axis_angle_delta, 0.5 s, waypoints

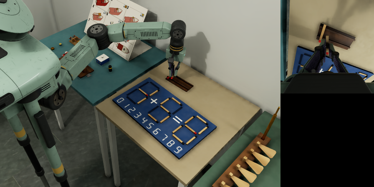R 795 -220 68, 1 0 -100, 29 -96 0, 8. Base. Camera -138 -793 991, 54 46 -71, 65 -76 0

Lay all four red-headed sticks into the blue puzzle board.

position: -5.4 3.0 0.2; rotation: -0.01 0.01 1.00 35.3; gripper: 0.7
